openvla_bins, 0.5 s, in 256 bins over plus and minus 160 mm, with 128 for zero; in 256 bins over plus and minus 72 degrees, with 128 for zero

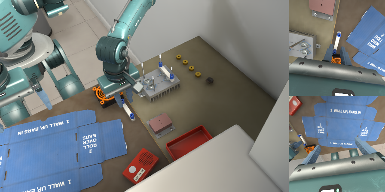R -291 47 600, 10 61 79, -87 44 -23, 110. L -61 14 778, 10 61 78, -87 44 -24, 24. Base. Camera 1459, -10 -61 -79

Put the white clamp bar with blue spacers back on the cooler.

128 128 128 128 128 128 255 129 137 139 128 128 128 55 128 128 128
